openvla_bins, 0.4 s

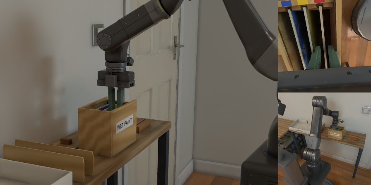R -75 51 1381, -1 98 20, 92 9 -37, 16. Camera 460, 2 -98 -20

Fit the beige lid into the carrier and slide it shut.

128 110 124 128 128 128 37
